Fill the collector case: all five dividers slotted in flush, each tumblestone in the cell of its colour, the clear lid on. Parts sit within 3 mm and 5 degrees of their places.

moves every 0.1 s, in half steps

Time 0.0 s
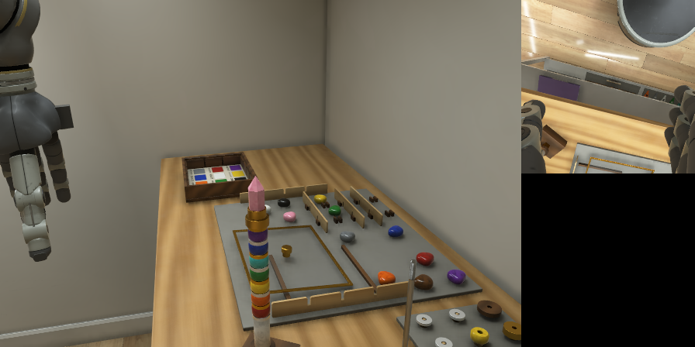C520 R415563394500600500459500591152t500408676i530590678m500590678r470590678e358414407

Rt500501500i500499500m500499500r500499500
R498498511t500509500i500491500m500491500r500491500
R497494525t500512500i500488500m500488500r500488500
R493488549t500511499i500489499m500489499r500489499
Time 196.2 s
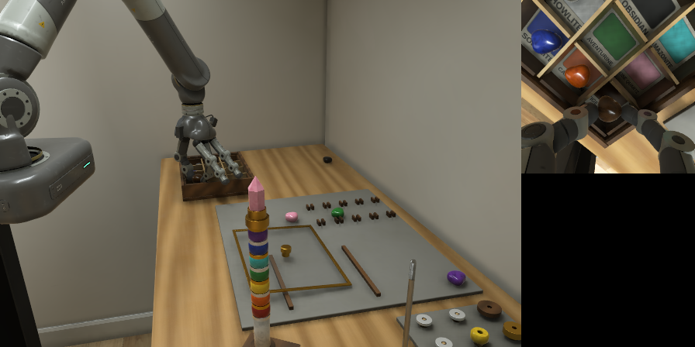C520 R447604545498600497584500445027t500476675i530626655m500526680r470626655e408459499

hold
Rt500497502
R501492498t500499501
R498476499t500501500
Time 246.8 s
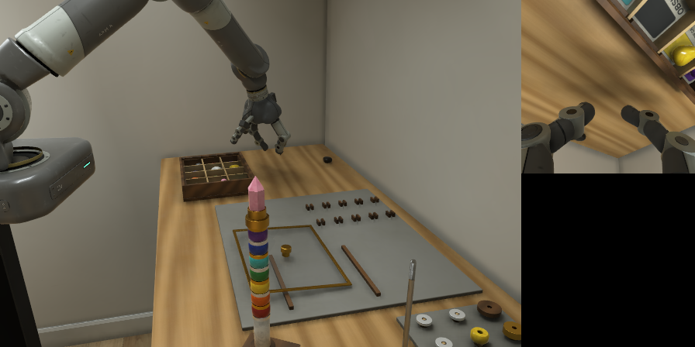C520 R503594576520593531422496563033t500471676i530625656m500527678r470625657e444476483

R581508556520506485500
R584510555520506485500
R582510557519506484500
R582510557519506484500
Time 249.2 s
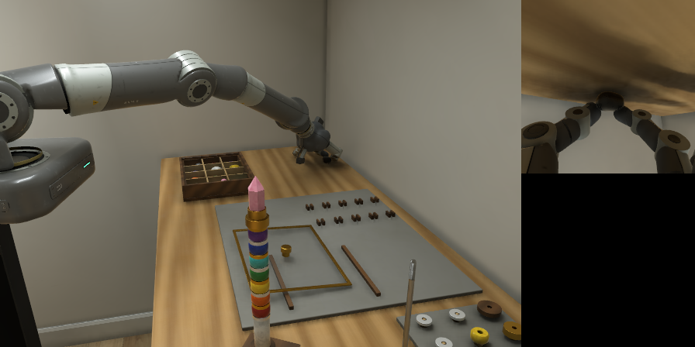C520 R551613608550566556428495569015t500479676i530624658m500517677r470623658e454531502

R493504493497496505500t500504499i500499500m500495499r500499500
R495498487494494505500i500499501m500497499r500499501
R493498485494494505500i500499501r500498502
R489498480490490508500r500498501
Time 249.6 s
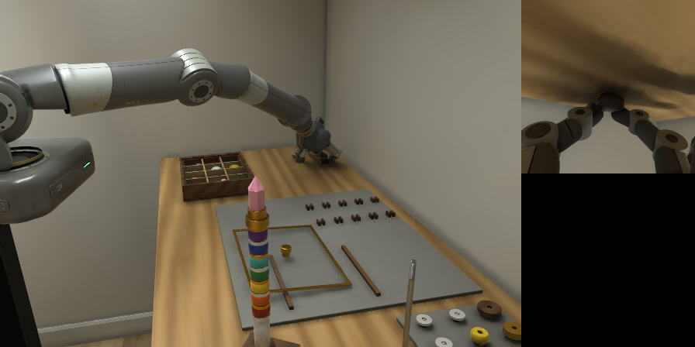C520 R549614605545570555425496566009t500482675i530618663m500514677r470618663e456530499

R484498474486486510500
R481496468484484513500t500499500m500501500
R477496467481482514500i500501499m500502501r500498501
R474496463479488512500t500499501i500502498r500500501
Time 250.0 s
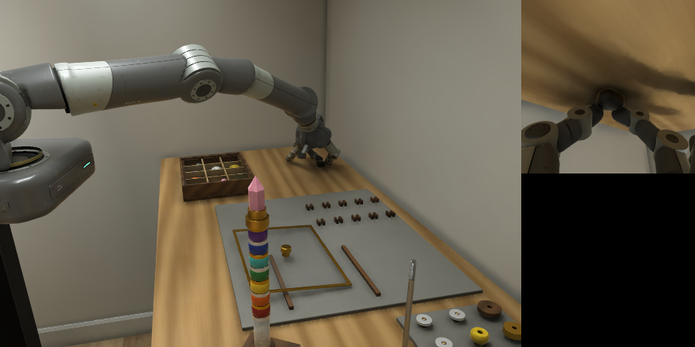C520 R545614598532581550418497557010t500482675i530617663m500515677r470616664e458528495

R471496461477496513500i500503497m500502501r500502499
R471496461475500515500r500503498
R471496461475502515500i500506495r500502498
R471498461477502513500t500499500r500503498
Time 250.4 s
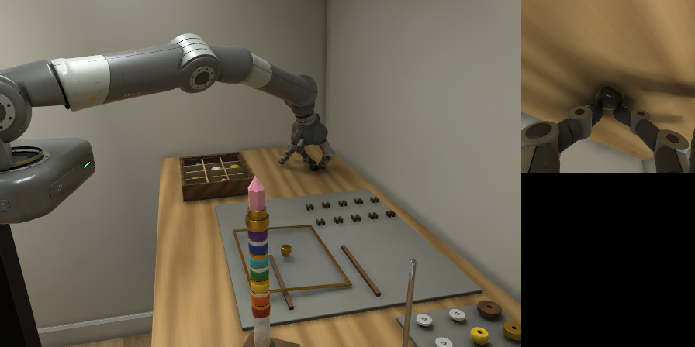C520 R538613589523591535418499557012t500481676i530617663m500516678r470619662e457522496

R471496461478502514500i500506495
R472498459480502515500r500502498
R471498461481500514500i500503497m500501500r500501499
R471498461481500514500
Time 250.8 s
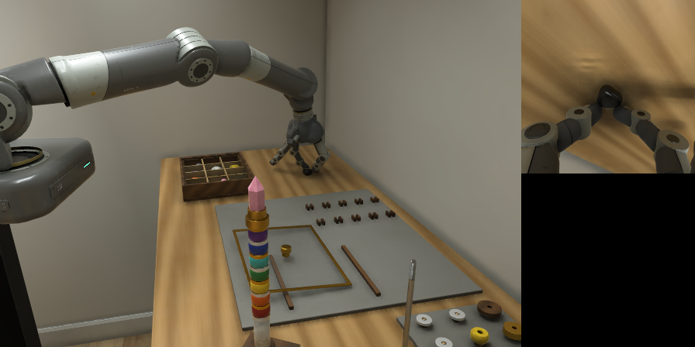C520 R531613580513597521418499557014t500480676i530620661m500517678r470621660e456519497

R471498461481500514500
R476500464482500512500r500501499
R478500468484502509500
R481500475487502508500
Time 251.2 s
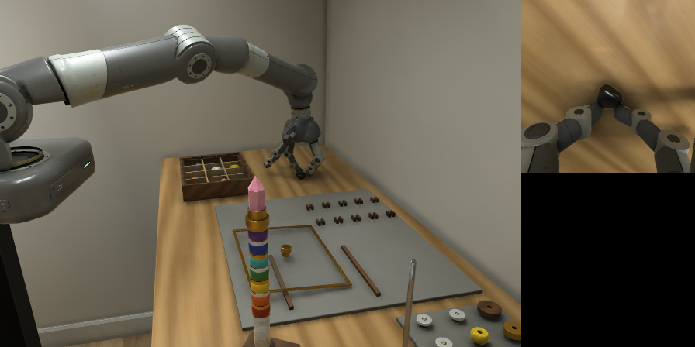C520 R526613572506599510418499558014t500480676i530619662m500517678r470622659e455518498

R486498478490500508500i500505496
R490500483494500505500
R491500489495500504500
R495500494496500502500
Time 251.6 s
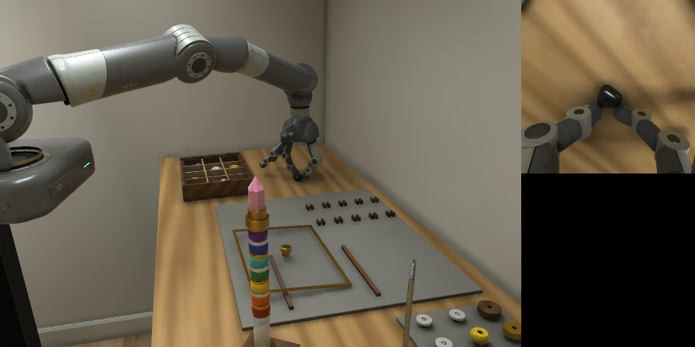C520 R524613569502600505418499558014t500480676i530622660m500517678r470622659e455517498

R498500499
hold
hold
R500484500t500499500m500501500
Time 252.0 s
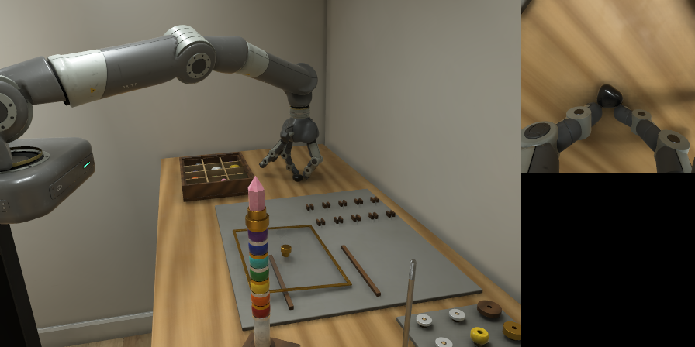C520 R524613569502600504418499558014t500480676i530622659m500517678r470622659e455518499

R500468500t500494500i500502498m500507500r500501499
R501452498t500488500m500512500r500502498
R499448497499498502500t500487500i500503497m500513500r500502498
R493460495499488502500
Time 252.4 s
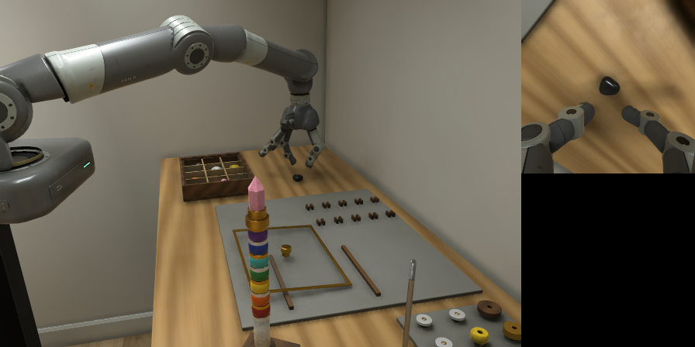C520 R524604569501600504418499557033t500471676i530622660m500527678r470624658e454513498

R488480492496476502500i500504496r500501499
R490492490496474502500
R491500492496474502500
R491504492496480502500i500504496
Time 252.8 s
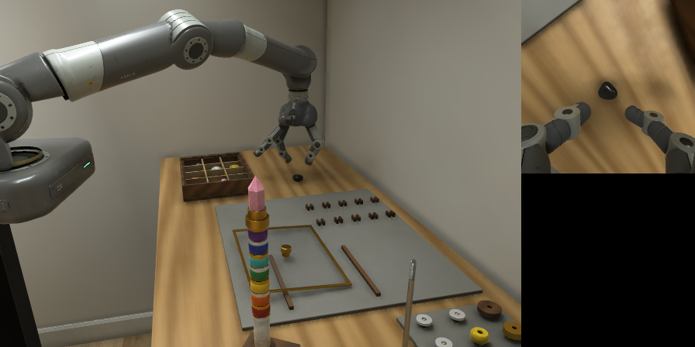C520 R521601567499600501408499538043t500466676i530622659m500532678r470624657e454510497

R493506495497488501500
R497504498499494502500i500503497
R498502499499498502500
hold
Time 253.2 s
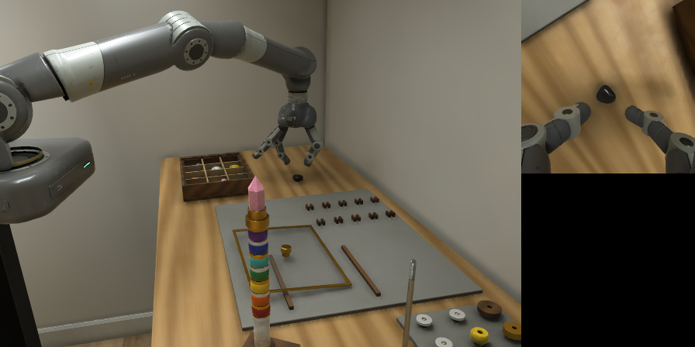C520 R520602566498600500406498535043t500466676i530621660m500532678r470624657e454510497

hold
R500500500500506500500t500499500m500501500
R500502500500512500500
R498504499500520500500i500503497
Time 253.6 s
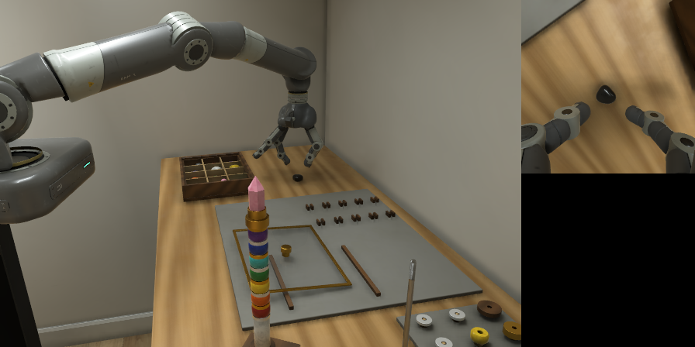C520 R521602566499600500408499539044t500465676i530621660m500532678r470624657e454511498

R499504497500528500500
R502506497501534498500
R501508498500536500500i500503497
R499508497500536500500
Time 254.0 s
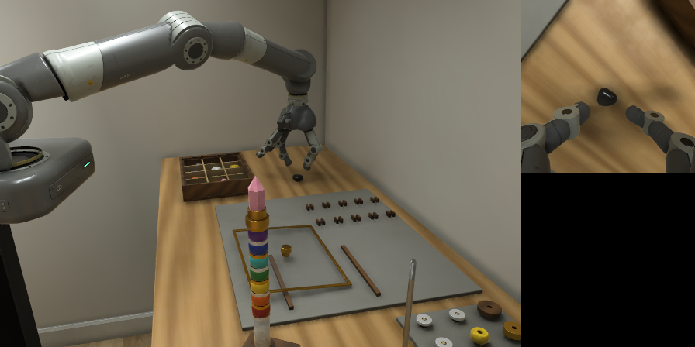C520 R521604566499600501423499563044t500465676i530620661m500533678r470624657e454510498

R498512499500534500500
R499526497500528500500i500503497
R500540500500520500500
R500540500i500503497
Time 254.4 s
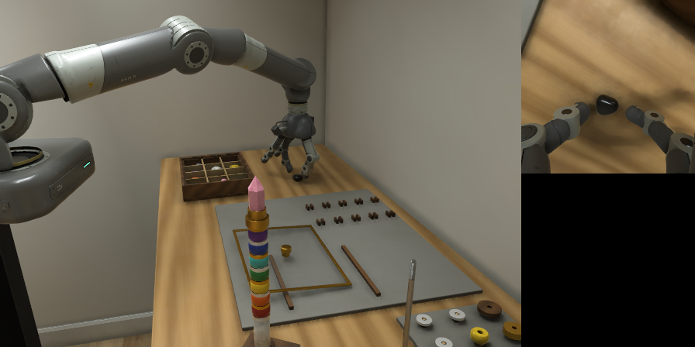C520 R521611566499600501436499577044t500465676i530618663m500533678r470624657e454513498

R500532500i500507494
R501518498
Ri500507493
Ri500503497
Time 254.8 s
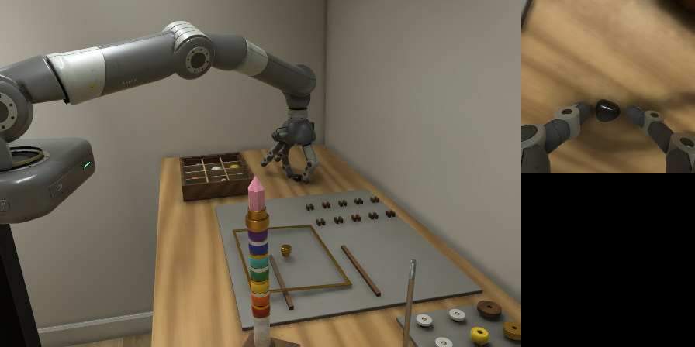C520 R521614566499600501436499577044t500465676i530623659m500533678r470624657e455515499

Ri500502498
Rt500508500m500496501r500501500
Ri500503497m500492498
R498500499m500492498r500501499
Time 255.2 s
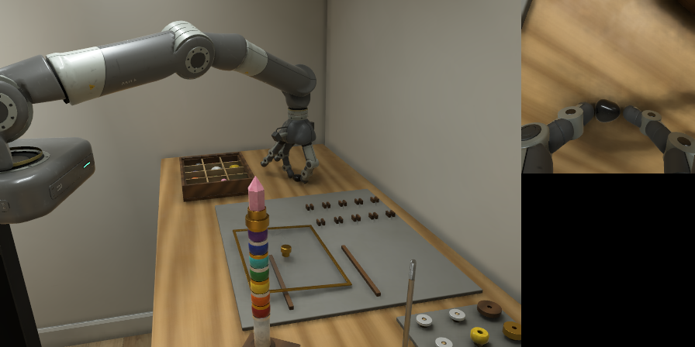C520 R521614566499600501436499577033t500471676i530622659m500528677r470626656e455515499

Ri500503497m500492498
Ri500503497m500492497
Rt500502500i500503497m500492497
Rt500503500m500493498
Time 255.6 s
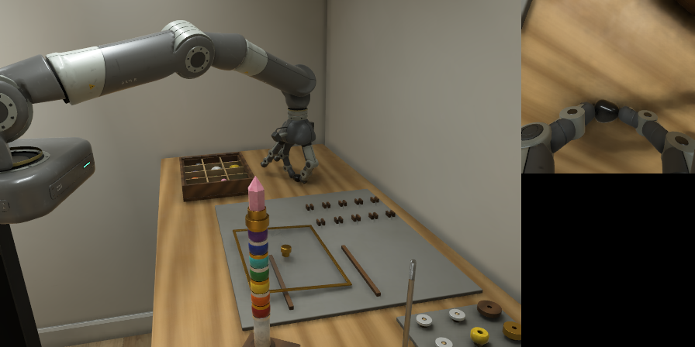C520 R521614566499600501436499577028t500471676i530621660m500523675r470626656e455515498

Rt500505499i500503497
R500500500t500507499i500503497
Rt500508498i500503497
Rt500509497i500503497
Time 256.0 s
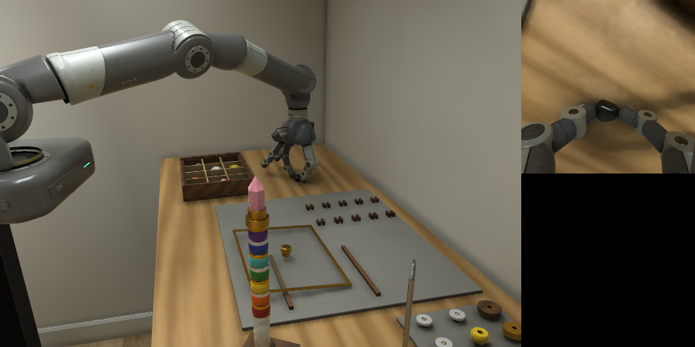C520 R521614566499600501436499577027t500473676i530619662m500523676r470626655e455515498

hold
hold
R500494500
R500488500
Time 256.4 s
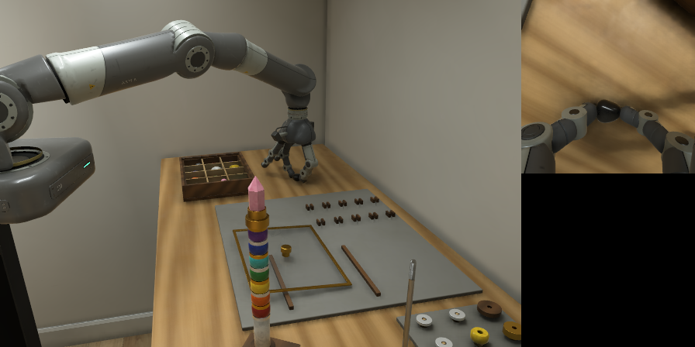C520 R521614566499600501436499577027t500474676i530618662m500525676r470626655e455515498

R500484500
R500482500
R500488500
hold
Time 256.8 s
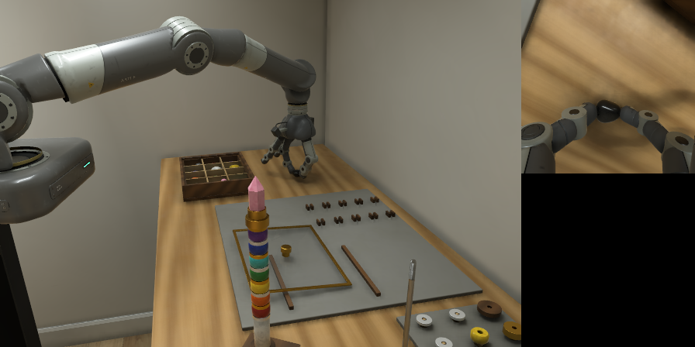C520 R521611566499600501436499577027t500474676i530618662m500525676r470626655e454513498

hold
R500478500
R496456499
R478438497500498500500
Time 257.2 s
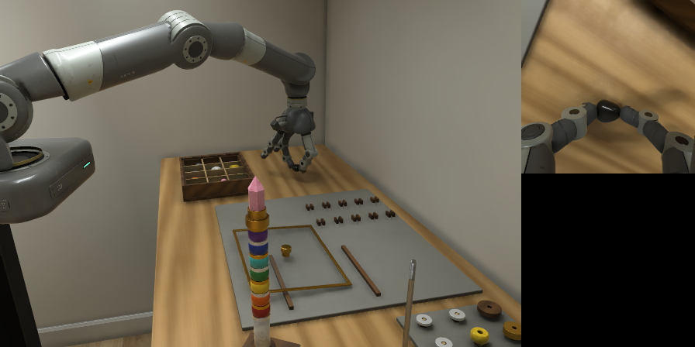C520 R520604566499600501436499577027t500474676i530618662m500525676r470626655e454510498

R458434498500492500500
R431448498500488500500
R412470498500486500500
R405482497499484502500e475428473
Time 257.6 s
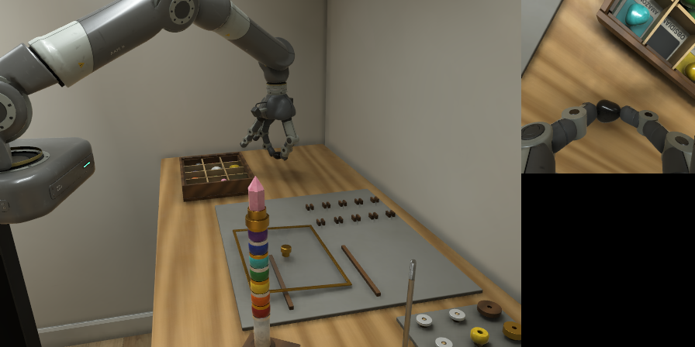C520 R506595566500600501430499571027t500474676i530618662m500525676r470626655e449490492

R405484497499482502500
R405484497499482502500
R405484497499484502500
R409498498499484502500
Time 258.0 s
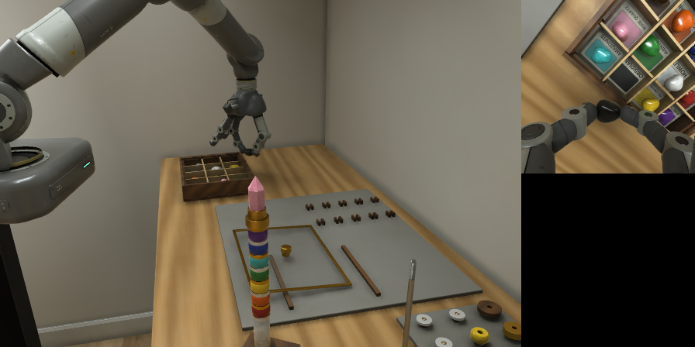C520 R482592565500600501420499560027t500474676i530618662m500525676r470626655e442477488

R422518497499486502500
R451538498
R481548499502498501500
R497544501
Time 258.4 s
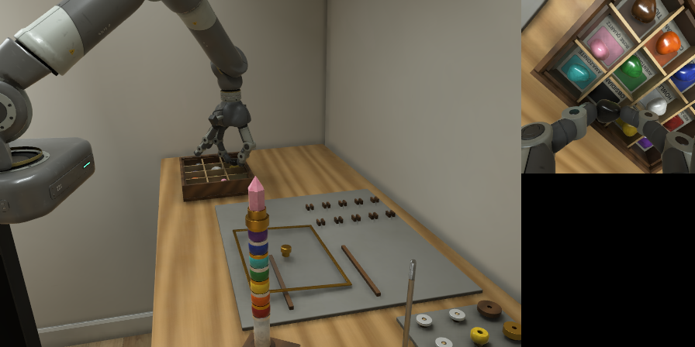C520 R473600565499600501417499556027t500474676i530618662m500525676r470626655e440475489

R500530500
R498514499
hold
hold
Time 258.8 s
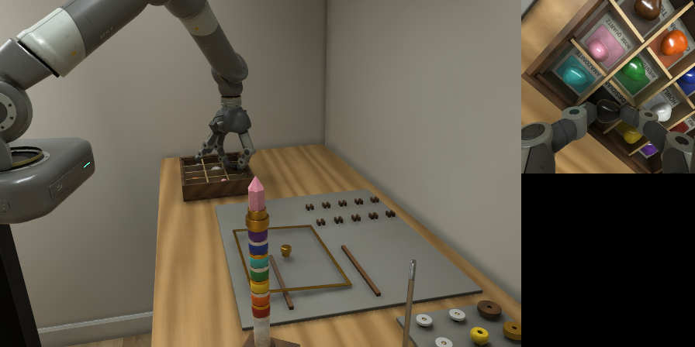C520 R473603565499600501417499556027t500474676i530618662m500525676r470626655e441477490

hold
R500500500t500499500i500502498m500494498
Ri500501499m500498499
Ri500501499m500501500
hold
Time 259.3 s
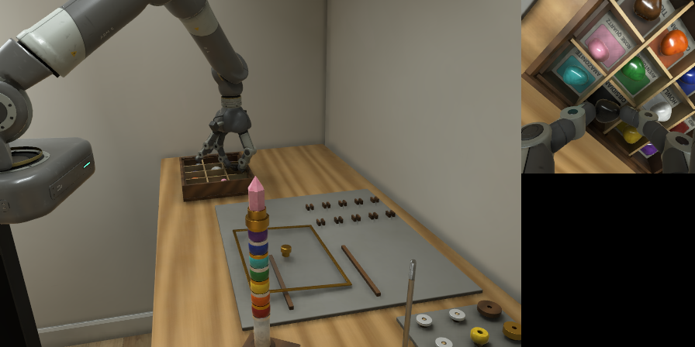C520 R473603565499600501417499556029t500472676i530616664m500525676r470626655e441477490

hold
Rt500498500i500506496m500500501r500500501
Rm500501501r500499501
Ri500506495m500501501
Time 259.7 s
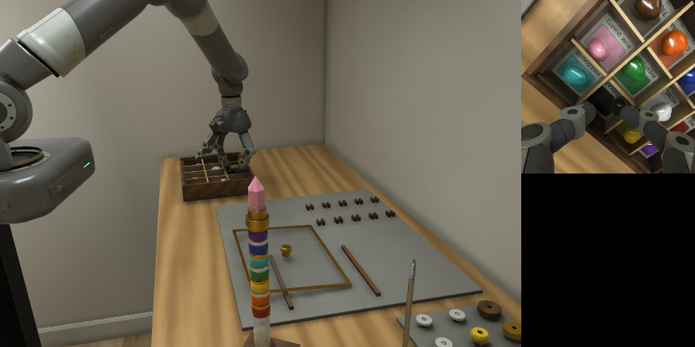C520 R473603565499600501417499556031t500472676i530619662m500526677r470626656e441477490

Ri500505495m500501501
Rm500501501
Ri500502498
Ri500505496
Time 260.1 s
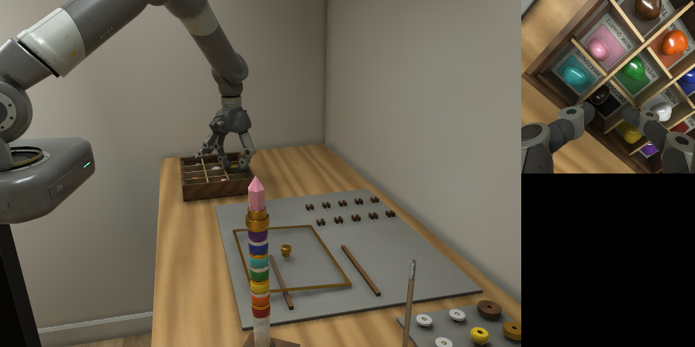C520 R473603565499600501417499556033t500471676i530620661m500527678r470625657e441477490

Ri500505496
hold
hold
Ri500501499
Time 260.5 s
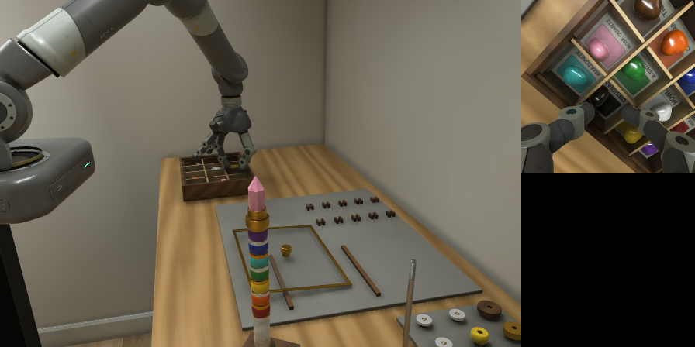C520 R473603565499600501417499556033t500471676i530623658m500527678r470625657e441477490

hold
hold
Ri500502498
hold
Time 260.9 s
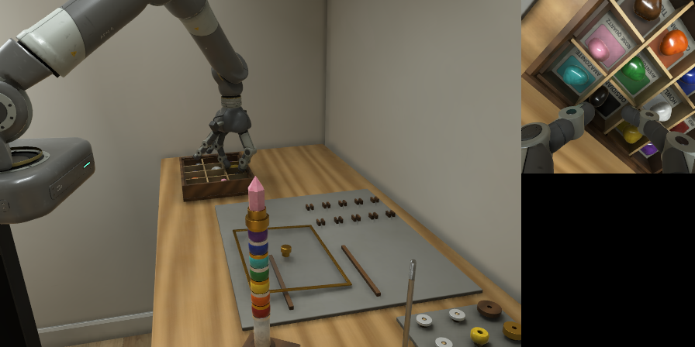C520 R473603565499600501417499556033t500471676i530623658m500527678r470625657e441477490

hold
hold
hold
hold
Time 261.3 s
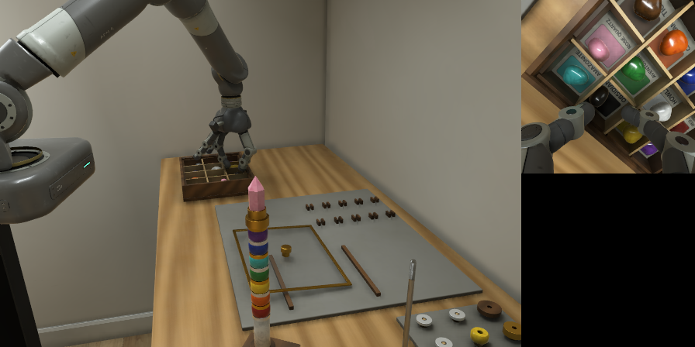C520 R473603565499600501417499556033t500471676i530623659m500527678r470625657e441477490

hold
hold
hold
hold
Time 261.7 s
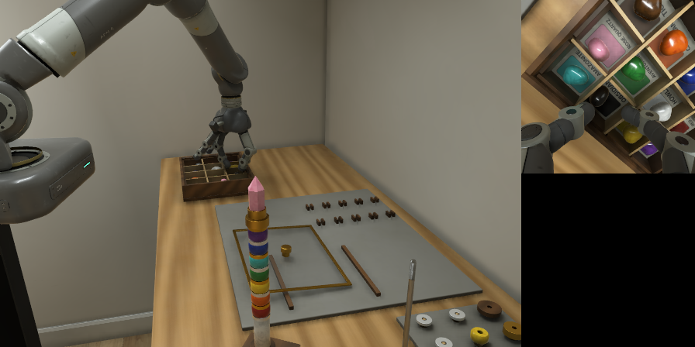C520 R473603565499600501417499556033t500471676i530623659m500527678r470625657e441477490

hold
R500484500
R500470500
R500478500
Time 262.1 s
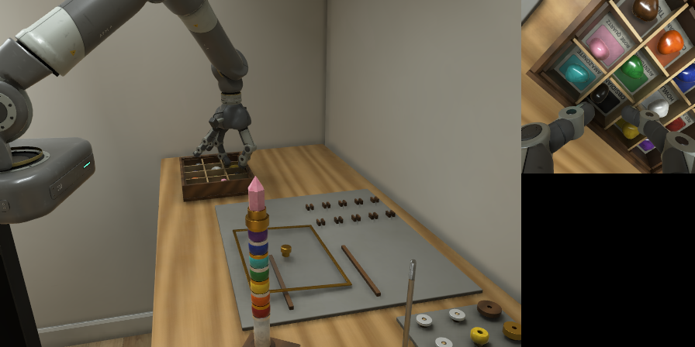C520 R473601565499600501417499556033t500471676i530623659m500527678r470625657e440476489

hold
hold
hold
hold
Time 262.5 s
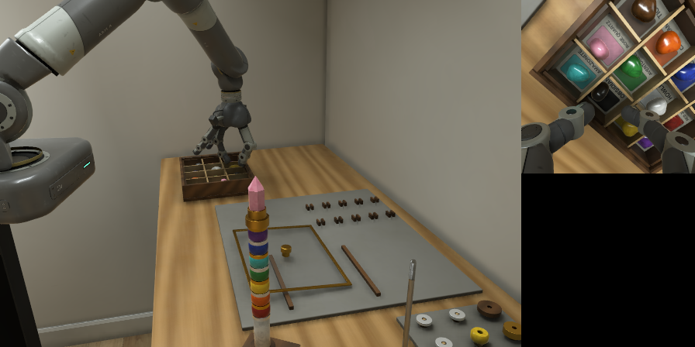C520 R473599565499600501417499556033t500471676i530623659m500527678r470625657e440475489

hold
hold
hold
R499486502497506501500t500497500m500503500
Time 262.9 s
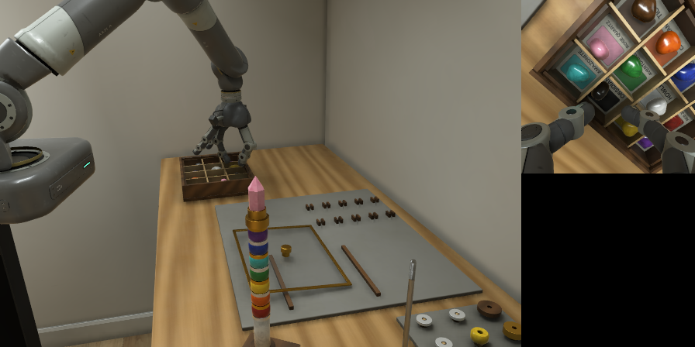C520 R473599565499600501417499556033t500471676i530623659m500527678r470625657e440475489

R497470505496514502500t500488500m500512500
R494454508495524504500t500480500m500520500
R493444510494530505500t500475500m500525500
R494438513493532507500t500476500m500523500
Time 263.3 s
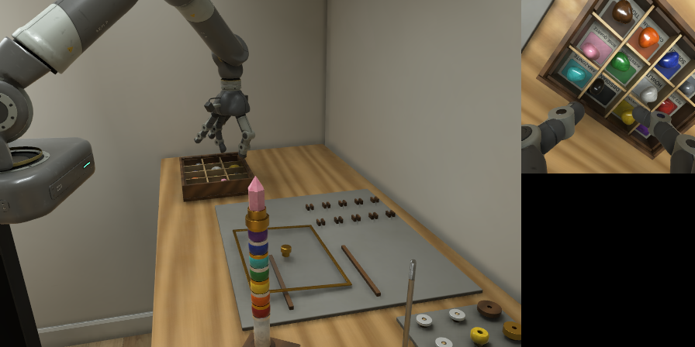C520 R472590566496600498428499569068t500454676i530623659m500545678r470625657e437473490

R492438512493534507500
R492438512493534507500
R492436512493534507500
R494436513494534508500
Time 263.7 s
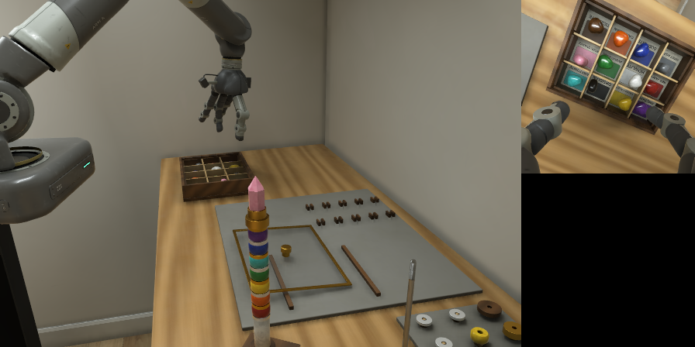C520 R470578569491599495446499584098t500439676i530623659m500560678r470625657e434471492

R492438512494534508500
R493438510494532508500
R493442510496530509500
R495454507497524508500
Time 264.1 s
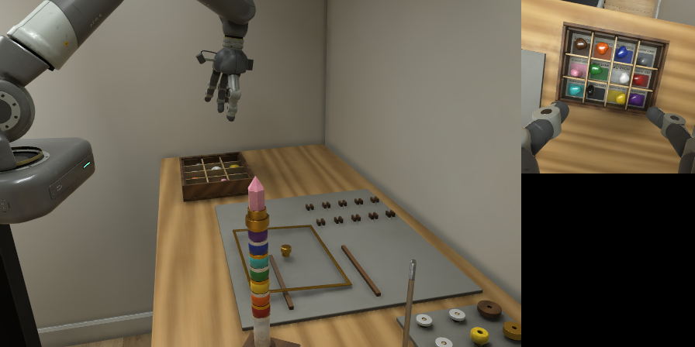C520 R468562572482598495472500596099t500438676i530623659m500560678r470625657e432470493

R497468505499518504500
R498484503499510502500
R500494500499502502500
hold
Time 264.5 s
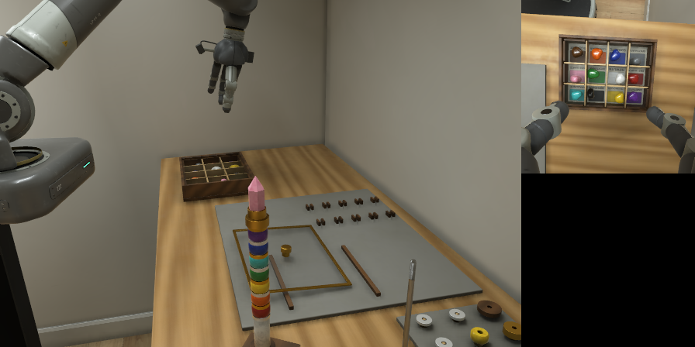C520 R468557572480598496480500598099t500438676i530623659m500560678r470625657e431469493

hold
hold
R502520501504500498500
R503544502509502494500
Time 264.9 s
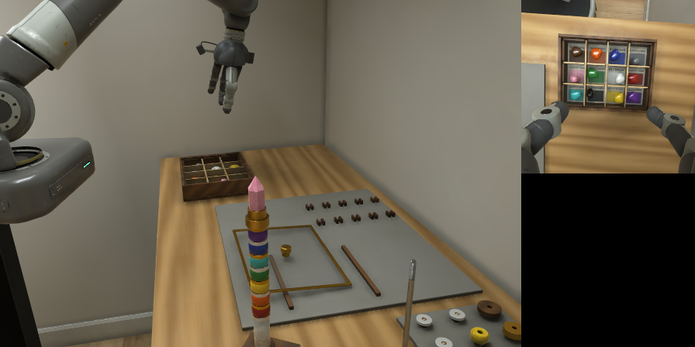C520 R468558573480598496480500598099t500438676i530623659m500560678r470625656e432469493

R504568501513502492500
R504582501517502490500
R507592500518502488500
R509594501520502489500
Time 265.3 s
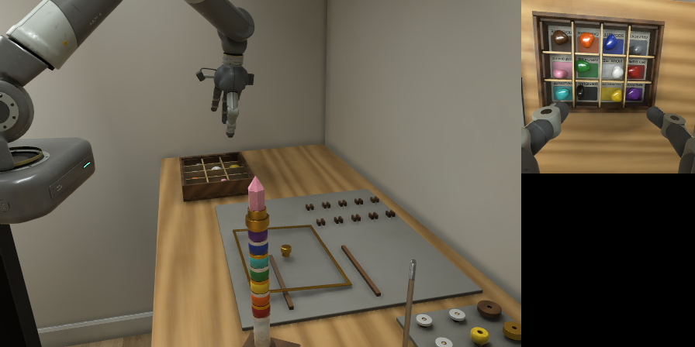C520 R469574573486599506481491598099t500438676i530623659m500560678r470625656e434469489

R508592503521502488500
R506588502520500489500
R503570499513500492500
R503552499509500494500
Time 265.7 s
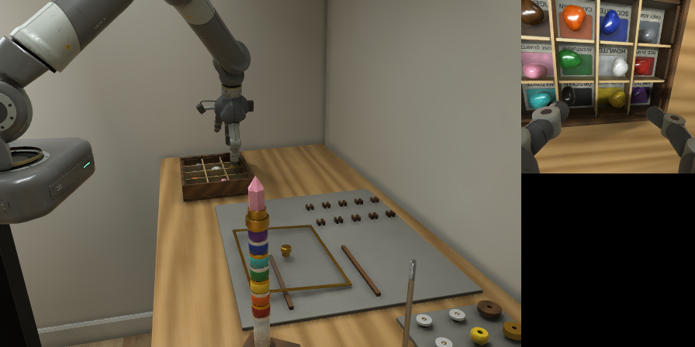C520 R471594574493598519481480596099t500438676i530623659m500560678r470625656e438472488

R502536501
R500526500
R499514504
R498506511
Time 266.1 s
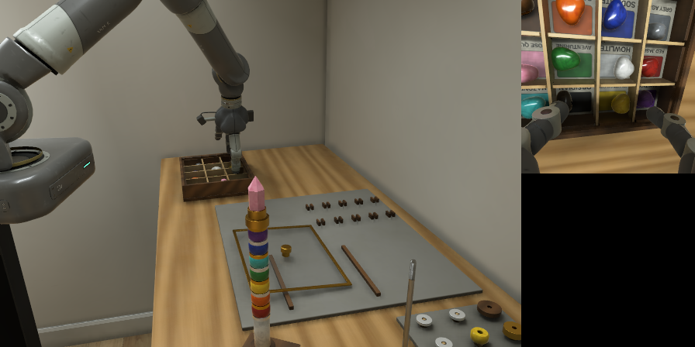C520 R471602574495598522481478596099t500438676i530623659m500560678r470625656e440474489

R496504512
R496504512
R498506513
R498506513
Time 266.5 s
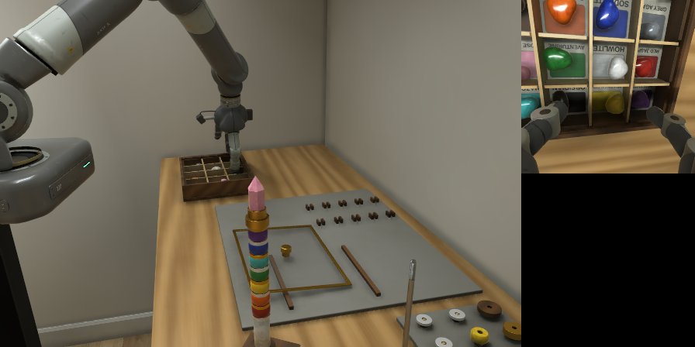C520 R470601577496598521481479596101t500436676i530623659m500560678r470625656e439475491

R498508513t500501500
R498510513
hold
R501508503
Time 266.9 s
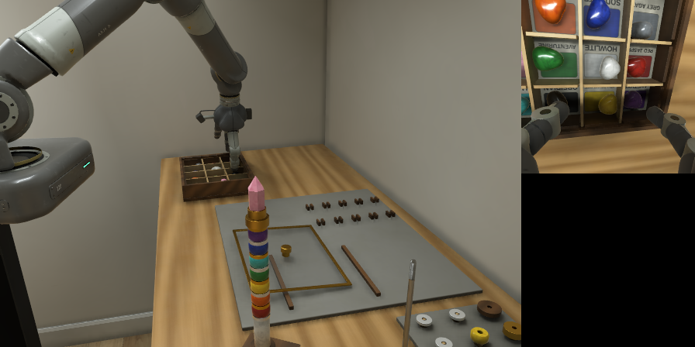C520 R470602580496598520481479596098t500438676i530623659m500560678r470625656e438476493

hold
R501508498
hold
Rt500497501
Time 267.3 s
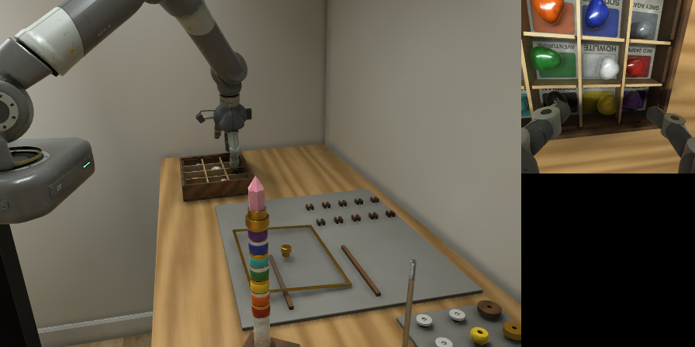C520 R470602580496598521481479596097t500440676i530623659m500560678r470625656e438477493

Rt500496501
hold
R502504497t500495500
R502486497t500494500
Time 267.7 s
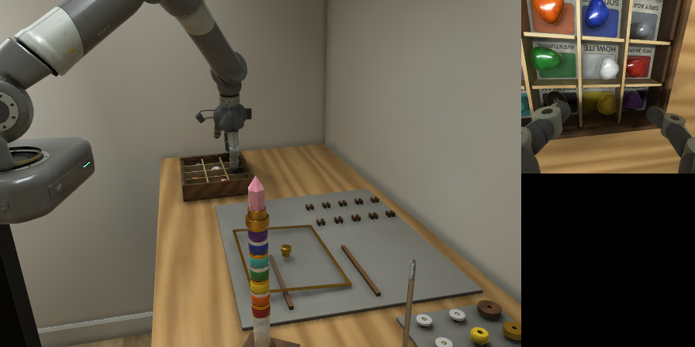C520 R470601580496598521481479596097t500440676i530623659m500560678r470625656e438476493

R499468494503502499500
R485466487498512499500t500499500
R468478480493522500500t500502500
R459498479491528499500
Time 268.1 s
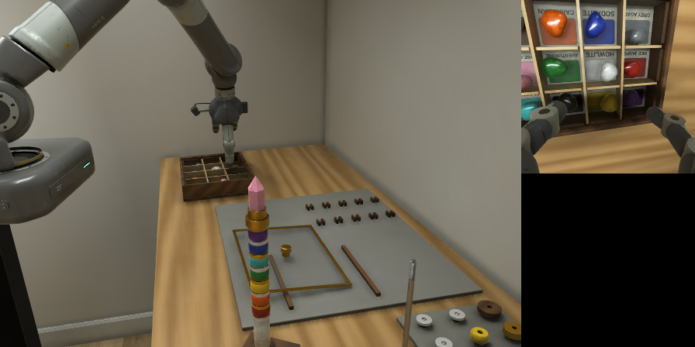C520 R467596578497598520487480597102t500435676i530623659m500560678r470625656e433470491

R457514478491528499500
R469526481493522500500
R484532489494512501500
R492532494
